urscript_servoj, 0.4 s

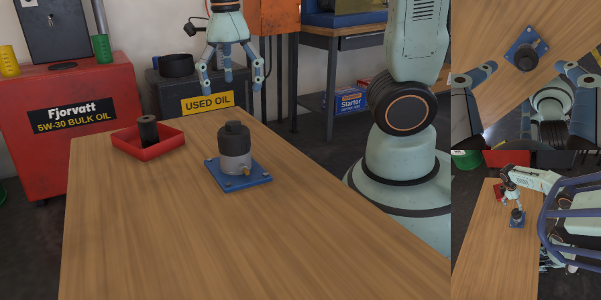R joints 34 -12 111 6 73 135, 277 -174 224, 0 0 -100, -99 -17 0, 104, tips 0 -60 146, 52 30 146, -52 30 147. Torso joints 182. Base. Camera 575 506 427, -33 -83 -44, -91 41 -8
servoj([0.6014, -0.2131, 1.9298, 0.1095, 1.2665, 2.3488])
rq_move(68)
set_thumb([0.000, -0.060, 0.146])
set_index([0.052, 0.030, 0.146])
set_middle([-0.052, 0.030, 0.147])
set_torso([0.182])
set_base([0.000, 0.000, 0.0000])

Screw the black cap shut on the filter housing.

halt
